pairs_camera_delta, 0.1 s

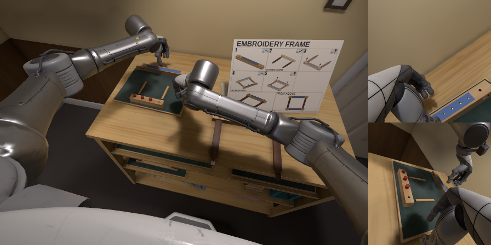R -12 -98 732, -1 55 84, -51 -72 47, 16, tips 15 28 134, 16 74 135, 7 47 80, -11 43 71. L -103 -319 873, 11 57 82, -30 80 -52, 46, tips 14 -20 134, 24 -82 135, 6 -82 135, -11 -82 131. Base. Head 13 55. Camera 632, 0 -57 -82

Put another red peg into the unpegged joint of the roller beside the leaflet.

R: position x=-49 y=-12 z=+7 rotation rx=+0.4 ry=-2.1 rz=-2.2 thumb thumb_x=+0 thumb_y=-1 thumb_z=-1 index index_x=+0 index_y=+0 index_z=+0 middle middle_x=+0 middle_y=+0 middle_z=+1 ring ring_x=+0 ring_y=+0 ring_z=-1 | L: position x=+0 y=+0 z=+0 grip=-1 thumb thumb_x=+0 thumb_y=+0 thumb_z=+0 middle middle_x=+0 middle_y=+0 middle_z=+0 ring ring_x=+0 ring_y=+0 ring_z=+0 | base forward=+0 left=+0 turn_left=+0.0 | head pan=-0.1 tilt=+0.0
